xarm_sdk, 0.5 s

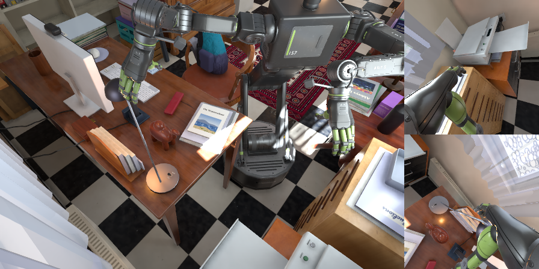R 363 -635 425, -36 3 -93, 74 -60 -31, 96, tips 15 -22 116, 21 118 116, 4 118 117, -13 119 114, -28 116 94. L 495 -40 268, 0 0 -100, -100 0 0, 96, tips 15 36 106, 21 -130 107, 4 -131 108, -13 -131 104, -31 -124 85. Camera 969 -510 935, -61 5 -79, 8 100 0
right.set_servo_cartesian([362.6, -634.5, 425.0, -161.8, 11.1, 54.8])
right.set_gripper_position(850)
right.move_thumb(15.4, -21.9, 116.4)
right.move_index(21.0, 117.7, 116.2)
right.move_middle(3.9, 118.1, 117.4)
right.move_ring(-12.6, 119.4, 114.1)
right.move_little(-28.4, 115.8, 93.5)
left.set_servo_cartesian([495.4, -40.0, 268.3, 179.9, 0.1, -89.9])
left.set_gripper_position(850)
left.move_thumb(14.9, 36.0, 106.1)
left.move_index(21.1, -129.7, 106.7)
left.move_middle(3.8, -130.5, 108.2)
left.move_ring(-12.7, -130.9, 104.4)
left.move_little(-30.6, -123.7, 85.1)

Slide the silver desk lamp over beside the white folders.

right.set_servo_cartesian([365.4, -733.8, 429.5, -168.4, 12.1, 38.6])
right.move_thumb(15.3, -24.8, 115.3)
right.move_index(20.9, 117.7, 115.9)
right.move_middle(3.8, 118.2, 116.8)
right.move_ring(-12.6, 120.1, 113.7)
right.move_little(-28.4, 115.8, 93.6)
left.set_servo_cartesian([495.5, -40.0, 267.7, 179.9, 0.0, -89.9])
left.move_thumb(14.8, 36.1, 106.0)
left.move_index(21.0, -129.6, 107.2)
left.move_middle(3.9, -129.9, 108.3)
left.move_ring(-12.7, -131.0, 104.3)
left.move_little(-31.0, -124.9, 83.5)
